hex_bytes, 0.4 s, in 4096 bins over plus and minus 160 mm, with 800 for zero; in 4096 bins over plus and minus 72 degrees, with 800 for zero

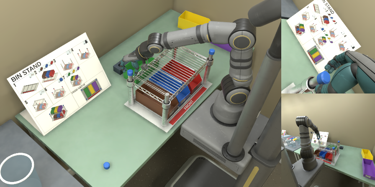R -40 918 955, -1 100 1, -90 -1 44, 39, tips 13 13 104, 17 65 105, 4 64 105. Base. Camera 1146, 1 74 67, 100 -1 0

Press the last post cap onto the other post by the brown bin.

8097FA74D8008008007A18008008008008008007F3806801800800800
